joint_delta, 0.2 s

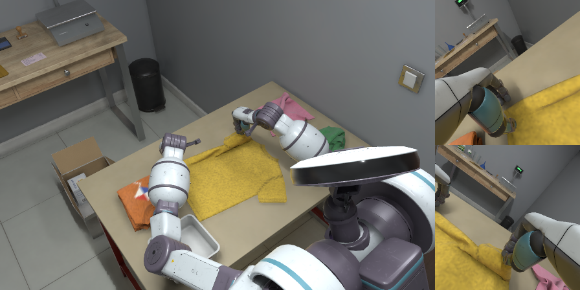R joints 56 31 -15 106 18 -76 24, 829 -307 121, 25 -6 -97, 97 -6 25, 0, tips 18 49 152, 28 59 154, 5 63 155. L joints 85 13 -55 68 30 -69 36, 939 -19 31, -1 -1 -100, -99 15 1, 42, tips 21 -27 153, 30 -89 155, 6 -89 154. Torso joints 438. Base. Camera -141 536 1307, 57 -42 -70, -63 -77 -5

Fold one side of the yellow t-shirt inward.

R500500500500501500500500t506526490i501484493m502491495 L492499499498493510503501t500500500i500500500m500500500 B500500500
